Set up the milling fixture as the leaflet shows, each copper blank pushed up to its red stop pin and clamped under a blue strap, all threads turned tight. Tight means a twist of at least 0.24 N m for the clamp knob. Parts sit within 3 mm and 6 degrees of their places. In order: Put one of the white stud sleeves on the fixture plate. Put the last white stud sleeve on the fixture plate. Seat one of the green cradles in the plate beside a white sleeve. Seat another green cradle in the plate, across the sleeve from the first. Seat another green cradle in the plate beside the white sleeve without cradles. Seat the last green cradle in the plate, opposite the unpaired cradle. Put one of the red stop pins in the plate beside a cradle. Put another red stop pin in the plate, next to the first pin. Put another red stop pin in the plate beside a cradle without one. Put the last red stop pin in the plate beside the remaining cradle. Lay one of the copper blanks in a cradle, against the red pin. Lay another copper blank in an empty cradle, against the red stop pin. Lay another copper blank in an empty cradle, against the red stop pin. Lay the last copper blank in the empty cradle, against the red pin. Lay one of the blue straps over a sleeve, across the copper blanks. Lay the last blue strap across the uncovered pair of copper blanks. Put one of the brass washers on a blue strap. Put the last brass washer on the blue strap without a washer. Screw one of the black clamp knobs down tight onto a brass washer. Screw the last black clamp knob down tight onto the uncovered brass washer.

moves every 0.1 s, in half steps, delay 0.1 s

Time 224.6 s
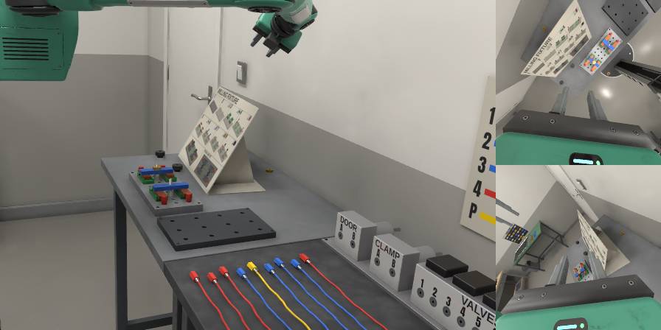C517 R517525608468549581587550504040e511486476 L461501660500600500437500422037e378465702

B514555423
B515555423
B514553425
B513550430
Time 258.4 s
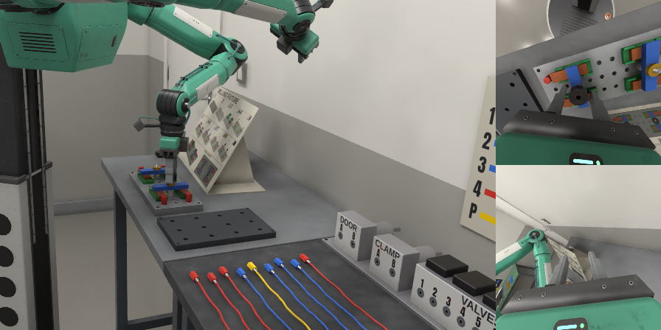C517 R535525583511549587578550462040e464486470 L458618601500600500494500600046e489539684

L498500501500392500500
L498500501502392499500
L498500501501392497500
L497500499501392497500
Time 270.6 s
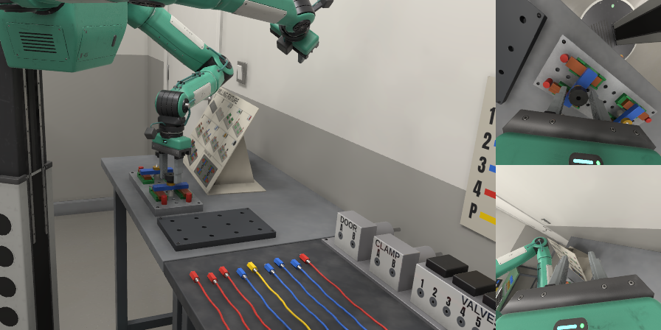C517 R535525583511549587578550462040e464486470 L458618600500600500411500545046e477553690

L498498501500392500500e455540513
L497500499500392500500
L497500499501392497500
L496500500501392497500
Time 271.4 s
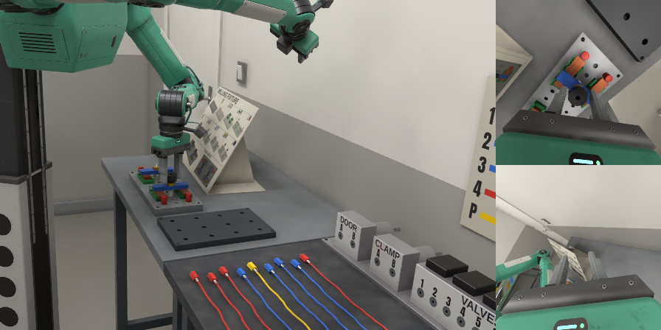C517 R535525583511549587578550462040e464487470 L458618601500600500453500411046e456570693

L497500499501406497478
L498500501500484500500e495502498
L499500498498566501500
L499500498498604501500
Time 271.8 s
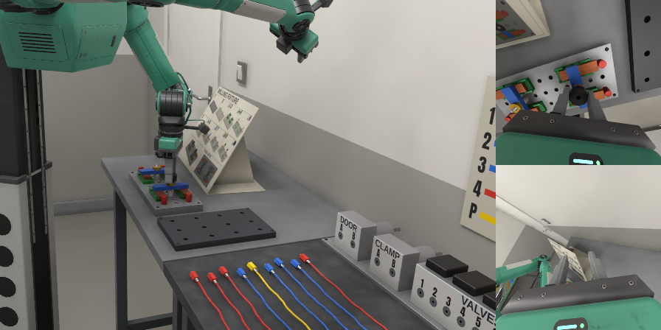C517 R535525583511549587578550462040e464486470 L458618601500600501478501403034e450573692

L499500498498610501500e570456504
L499500498498612501500
L499500498498612501500
L499500498498610501500
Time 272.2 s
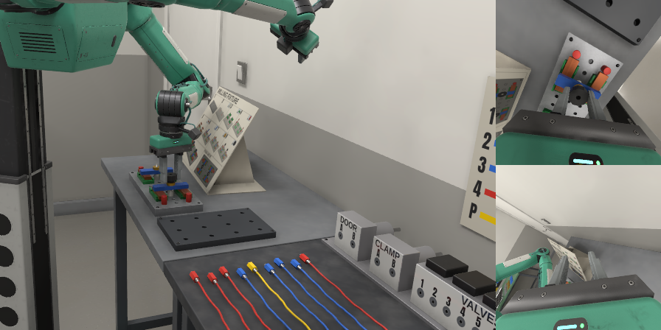C517 R535525583511549587578550462040e464487470 L458618601500600501419501442034e461567693

L497500499499610503500
L497500499499612503500e559448490
L497500499499612503500
L497500499499610503500
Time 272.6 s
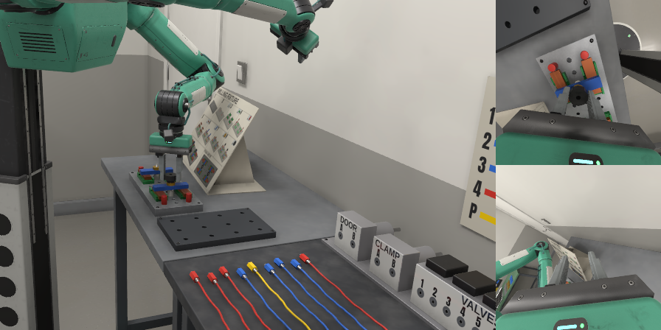C517 R535525583511549587578550462040e464486470 L458618601501600500402501521034e472557692

L497500499501610502500
L497500499501610502500
L497500499501610502500
L497500499501610502500
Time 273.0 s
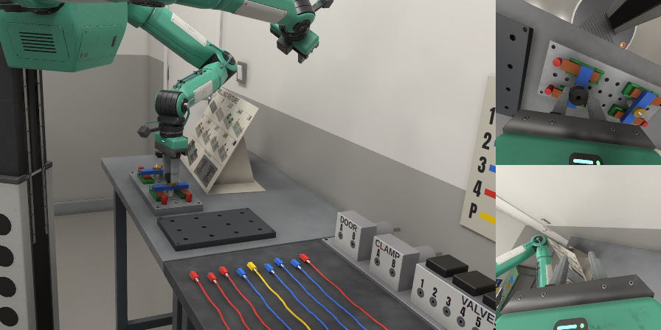C517 R535525583511549587578550462040e464486470 L458618601501600500459501591034e485544687

L498500501502610504500e547442467
L498500501503610503500
L498500501503608501500
L498500501503608501500
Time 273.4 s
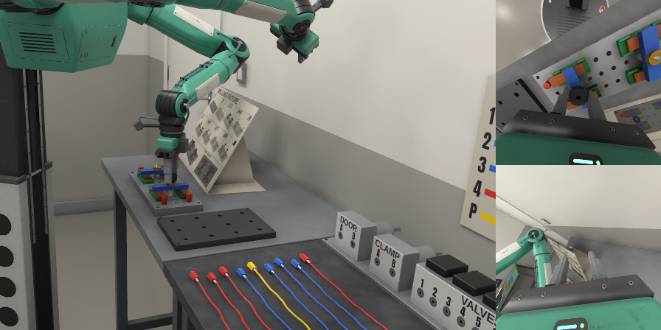C517 R535525583511549587578550462040e464486470 L458618600500600499530500595034e492535682

L498500501502610499500
L498498501502610499500
L499498503502608499500
L501498502502608499500
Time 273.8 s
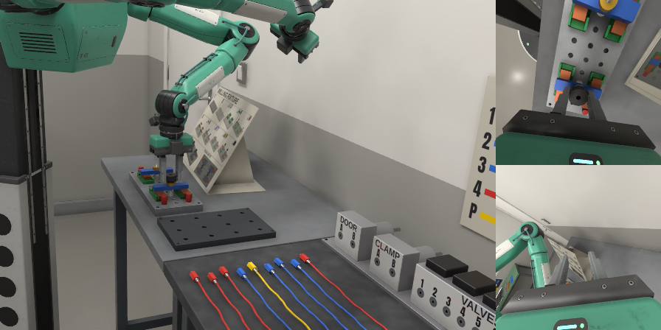C517 R535525583511549587578550462040e464486470 L457618600500600500595500532034e500520670

L501498502502600499500
L501498502502562499500
L501498502500522500500
hold
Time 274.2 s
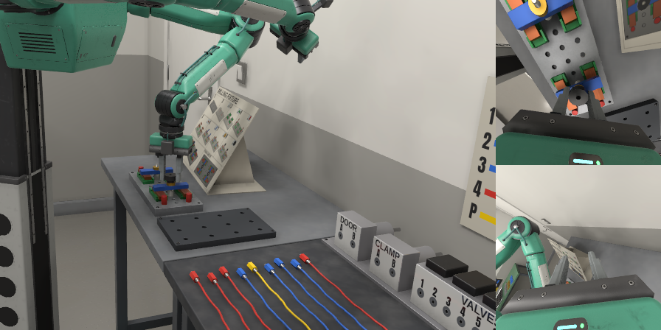C517 R535525583511549587578550462040e464486470 L457619600500600500599500484034e503513662

hold
L501498502500456500512
L501498502502412499500
L501498502502394499500
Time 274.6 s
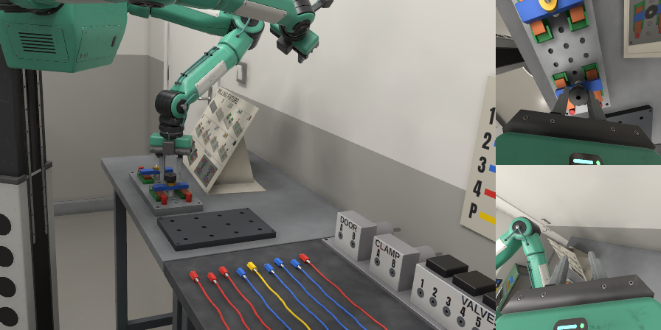C517 R535525583511549587578550462040e464486470 L458618600500600501599500516046e502517667

L496500502499394498500
L496500502499396498500
L496500502499396498500
L497500499499396498500
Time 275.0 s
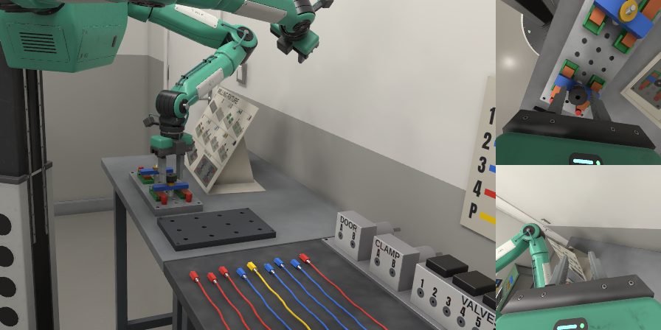C517 R535525583511549587578550462040e464486470 L458618601500600500557500582046e496530678

L497500499500396500500
L498500501500396500500
L498498501501396497500
L496498502501398497500
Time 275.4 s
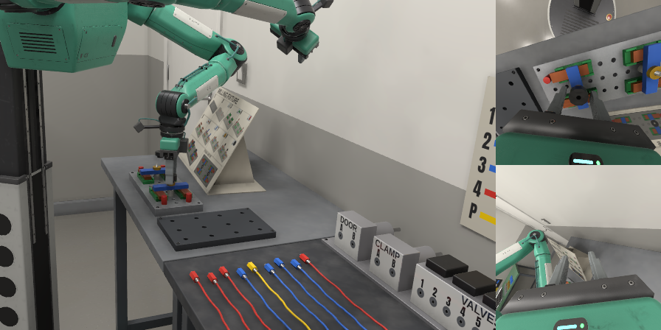C517 R535525583511549587578550462040e464486470 L458618601500600500481500598046e488541685

L496500500499398498500
L497500499499396498500
L498500501500396500500
L498500501500396500500
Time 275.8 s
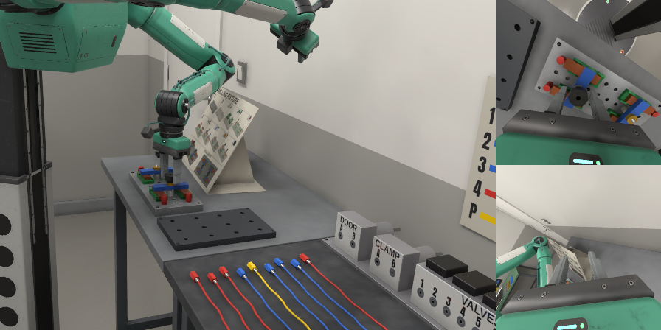C517 R535525583511549587578550462040e464486470 L458618601500600500417500556046e478551690

L498500501502396499500
L497498499501398497500
L497498499499398498500e456536508
L497500499499396498500
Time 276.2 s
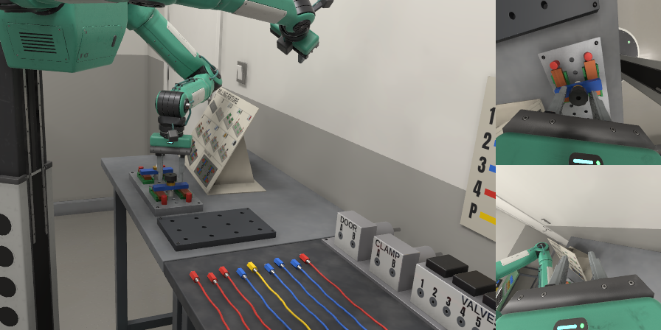C517 R535525583511549587578550462040e464486470 L458618601500600500402500480046e468561693

L498500501500396500500
L496500500500396500500
L497498499501412497478
L498498501501484497500e499502498
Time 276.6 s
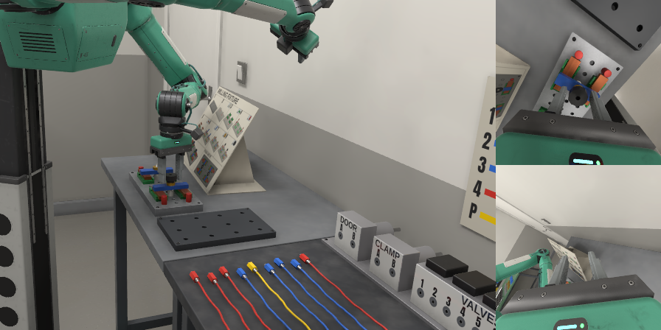C517 R535525583511549587578550462040e464486470 L458618601500600500442500418042e456570693

L498500501500560500500
L497500499498596501500
L497500499498604501500
L497500499501604502500
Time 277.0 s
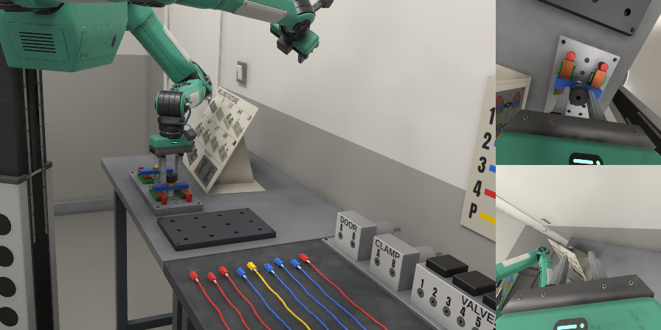C517 R535525583511549587578550462040e464486470 L458618601501600500411501455034e463565693

L497500499501602502500
L497500499501602502500e553454488
L497500499501604502500
L498500501501604502500
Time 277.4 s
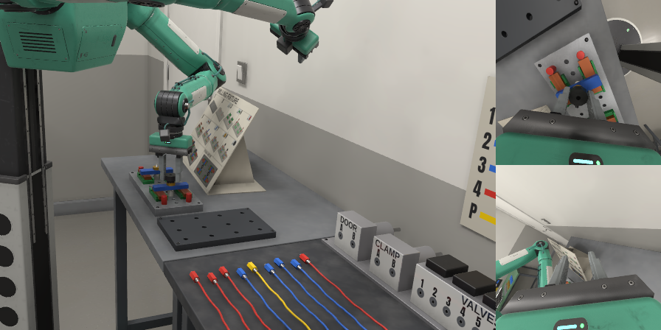C517 R535525583511549587578550462040e464486470 L458618601501600500405501531034e474556691

L498500501501602502500
L498500501501602502500
L498500501501598502500
L498498501500492500500
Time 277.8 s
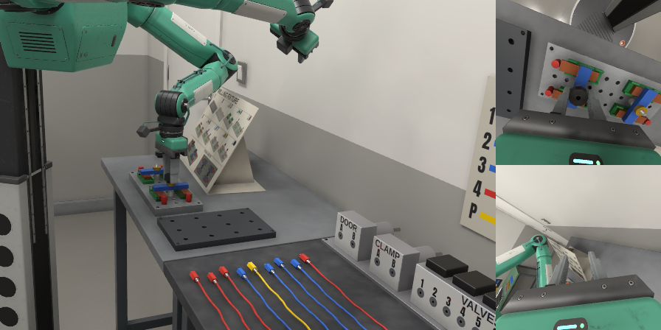C517 R535525583511549587578550462040e464486470 L458619601501600499460501592034e485544687

hold
hold
hold
hold
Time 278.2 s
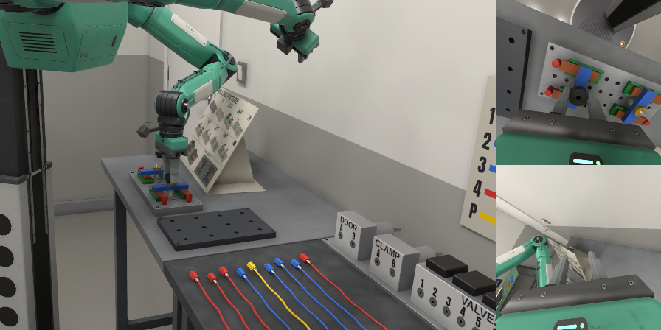C517 R535525583511549587578550462040e464486470 L458619601501600500443501582034e482547688

L498498501500500500500
L498498501500504500500
L498498501500508500500
L498498501500512500500
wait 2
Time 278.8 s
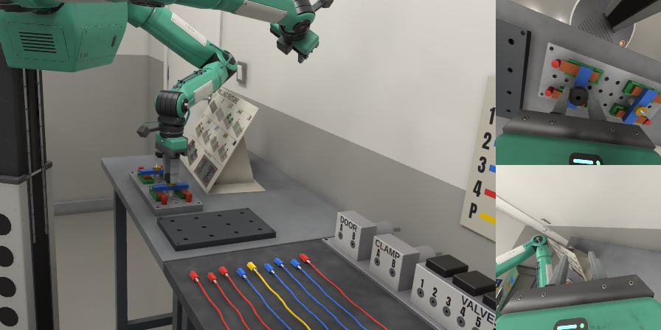C517 R535525583511549587578550462040e464486470 L458619601501600500446501584034e483546688

hold
L498498501499506498512
hold
hold
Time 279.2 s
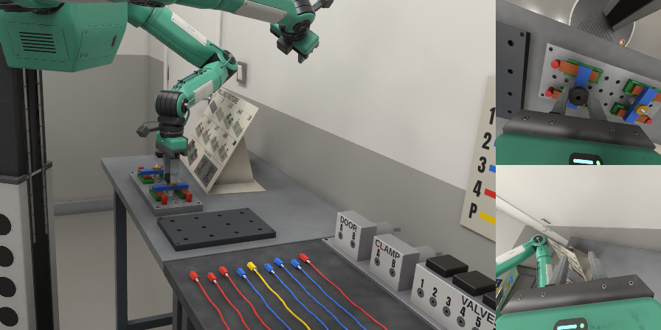C517 R535525583511549587578550462040e464486470 L458618601501600499447501585046e483546688

hold
hold
hold
L498474505500496500500
L494452516500490500512
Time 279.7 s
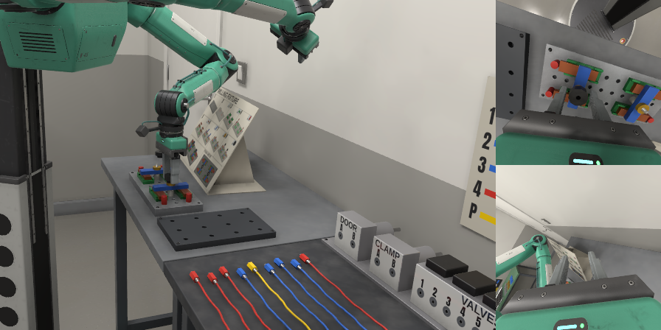C517 R535525583511549587578550462040e464486470 L458618601501600499448501586046e483546688

L486460548500478500500
L478480579501464502500
L473492599501456502500
L471498604500454500500
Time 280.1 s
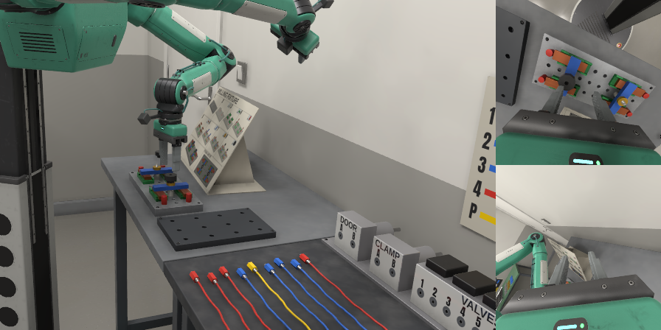C517 R535525583511549587578550462040e464486470 L455611613501600499431501573058e476542705

L471500604500454500500e436466604
L472500602500454500500
L474500601500454500500
L472500602502454499500
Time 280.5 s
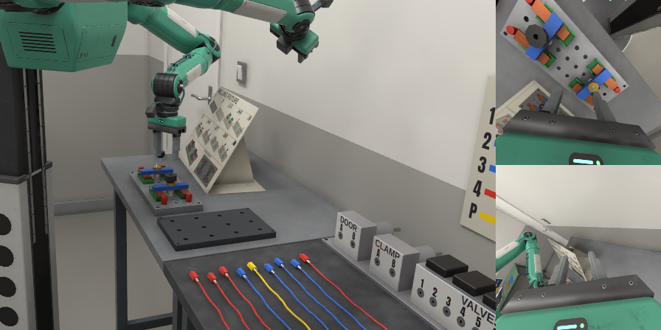C517 R535525583511549587578550462040e464486470 L449611636501600499410501544058e460534728

L472498602503454501500
L472498602501454502500
L472498602500454500500
L472498602500454500500
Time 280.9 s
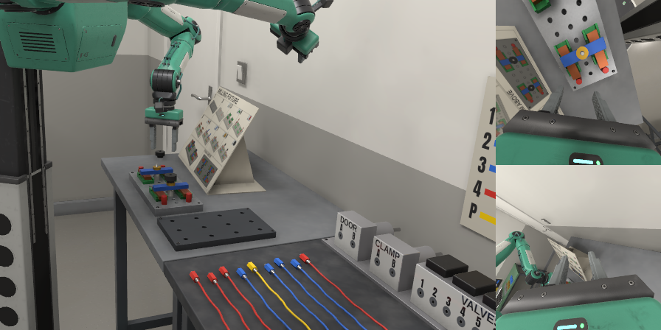C517 R535525583511549587578550462040e464486470 L444611656500600500401500515058e445522742

L472498602500454500500
L472500602500454500500
L472500602500454500500
L472498602500454500500
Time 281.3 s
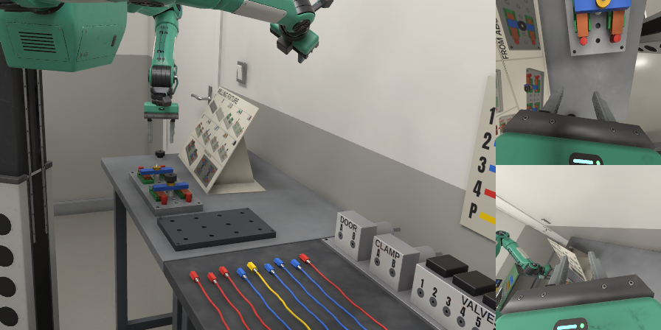C517 R535525584511549587578550462040e464487470 L438611679501600499402500479058e427501753

L472498600500454500500
L473502599503456501500e449434503
L474514596503460501500
L477528587500468500500
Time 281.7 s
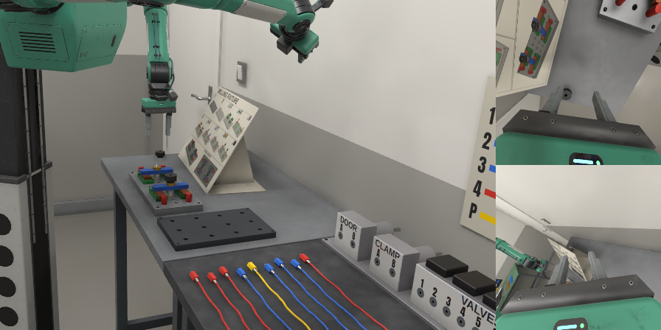C517 R535525584511549587578550462040e464487470 L432612704500600500417500444058e412481755

L483550556500484500500
L492564521
L498554501
L498534496
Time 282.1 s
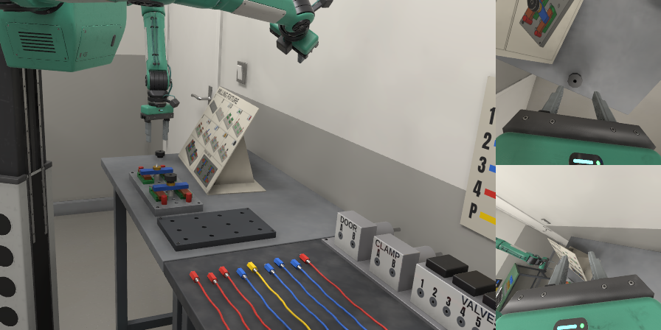C517 R535525584511549587578550462040e464487470 L429622714500600500424500435058e415485755

L497516497
hold
hold
hold
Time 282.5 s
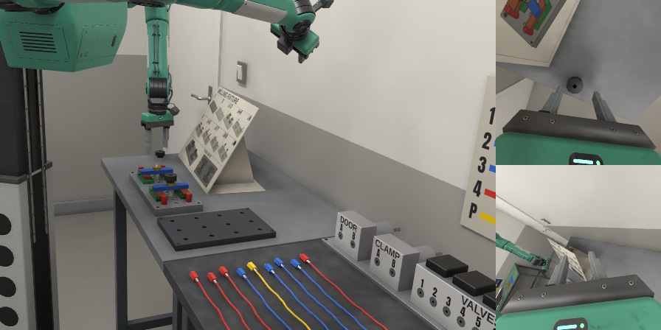C517 R535525583511549587578550462040e464487470 L429627714500600500424500435058e418489755

hold
hold
hold
L497498497
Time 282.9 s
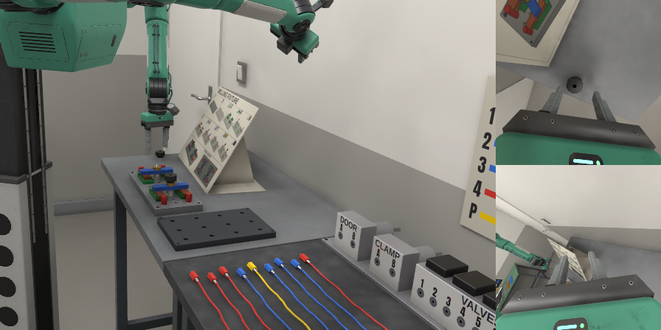C517 R536525584511549587578550462040e464487470 L429627714500600500424500435058e418489755

L496498495
hold
hold
hold
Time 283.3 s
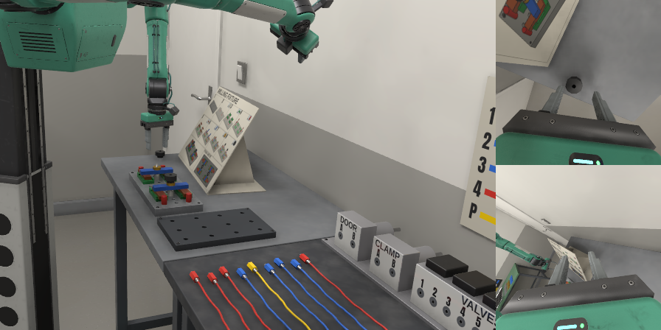C517 R535525583511549587578550462040e464487470 L429627713500600500424500435058e418489755

L508510499
L517524499
L513532499
L504532498
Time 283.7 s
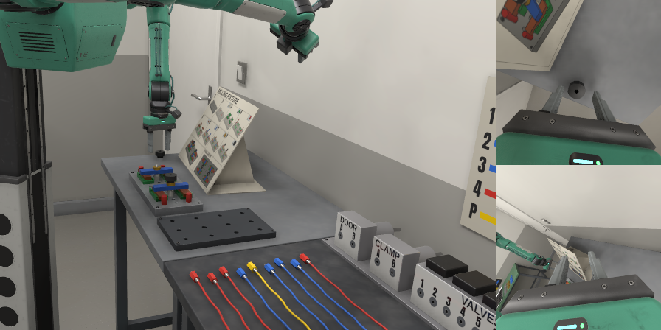C517 R535525583511549587578550462040e464487470 L432631713500600500424500435058e420492754

L497520499
hold
hold
L497498497500500500466
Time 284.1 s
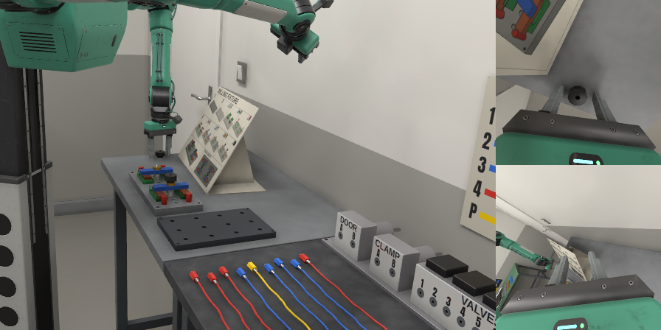C517 R535525584511549587578550462040e464487470 L432634714500600500424500435058e422496754

hold
hold
hold
hold
hold
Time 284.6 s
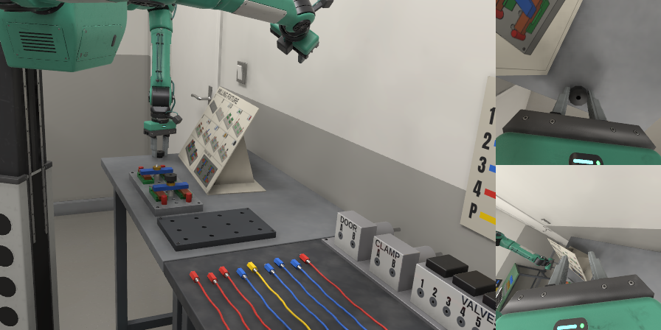C517 R536525584511549587578550462040e464487470 L432634714500600500424500435035e422496754

L499470492500488500500
L500444480498474501500
L504438455499464503500
L509446426497456503500
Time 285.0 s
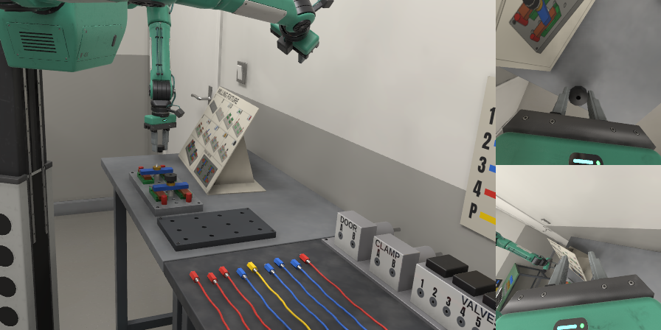C517 R535525584511549587578550462040e464487470 L433625709499600499436498423035e419490755

L513464405497452503500
L515482395497452503500
L516492392498450505500
L515492391498450505500
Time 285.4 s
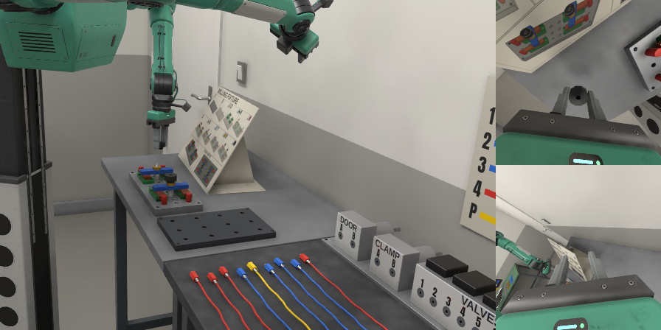C517 R536525583511549587578550462040e464487470 L437620687497600496469495405035e425499753

L513492390498452505500e565574474
L514490391498452505500e570574465
L515490391501450506500
L515492389499450507500
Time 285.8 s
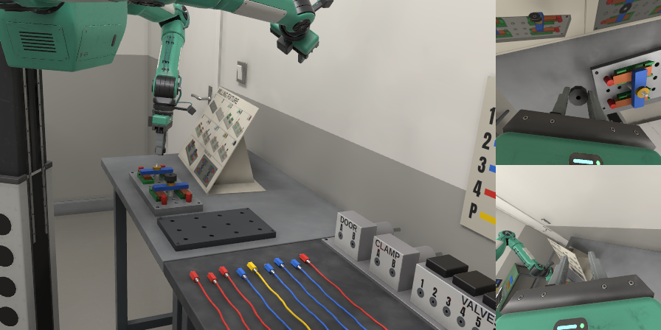C517 R535525584511549587578550462040e464486470 L440618663494600494506494400035e440516746

L515492391499450507500
L516490392501450506500
L514486391501450506500e559578431
L509478400502452504500e554570428
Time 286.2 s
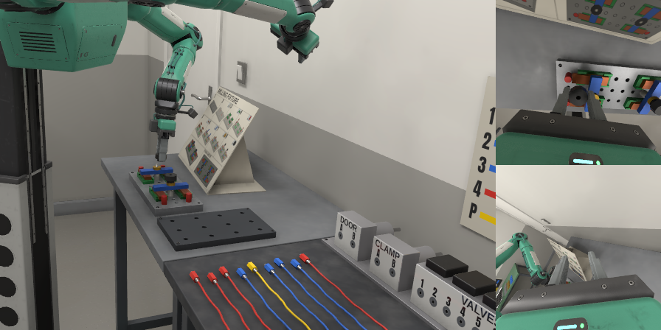C517 R536525584511549587578550462040e464486470 L444616639492599491543495410035e453534733

L499458442511460495500e535550445
L487448486518468486500e518532462
L485478511516482486500e504520483
L488516516508492492500e492512497
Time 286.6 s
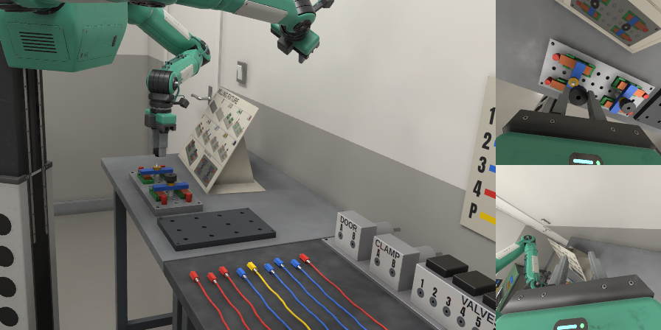C517 R536525583511549587578550462040e464486470 L443608632499600498563499422035e457541725

L494532511
L497528503500500500500
L498514501
hold
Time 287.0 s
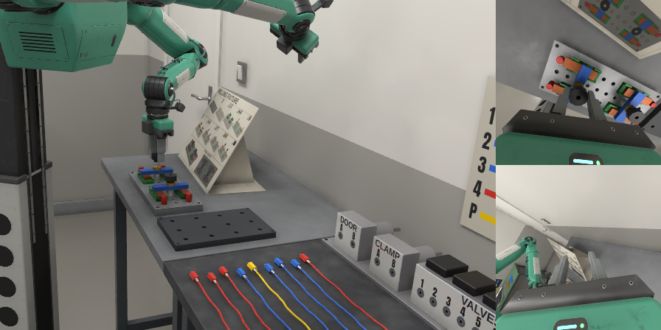C517 R536525583511549587578550462040e464486470 L443614635500600500564500423035e456544725

hold
hold
hold
hold
hold
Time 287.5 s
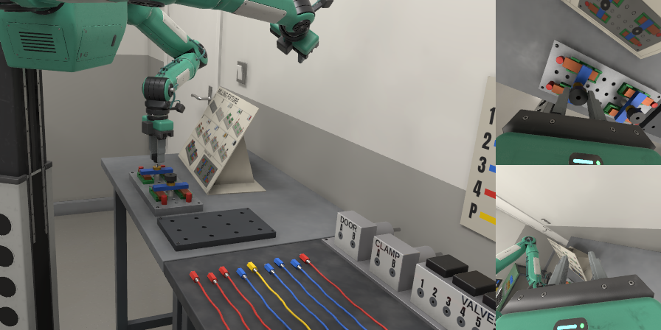C517 R535525583511549587578550462040e464486470 L443614635500600500564500423035e455543725

L497502499
L496506500
L496508500
L496508502
L498508501
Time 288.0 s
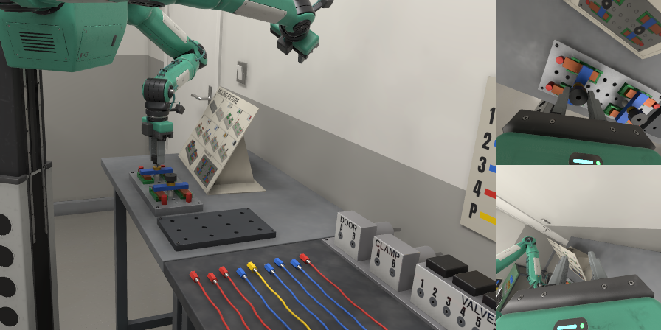C517 R535525583511549587578550462040e464486470 L442616635500600500564500423035e455544725

L498508501
L497506499
hold
hold
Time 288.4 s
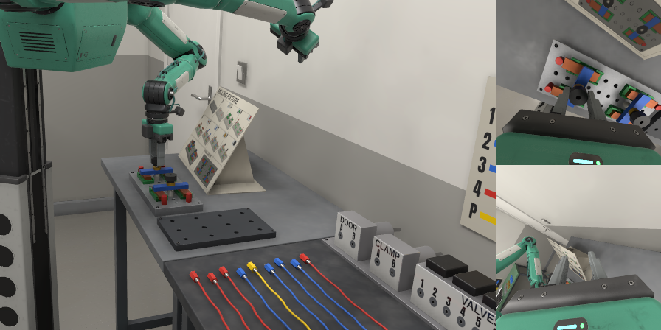C517 R535525583511549587578550462040e464486470 L442617635501600500564499423035e455544725

L497504499501544502500
L497504499501590502500e539480485
L497504499500608500500
L497504499500610500500e548474479
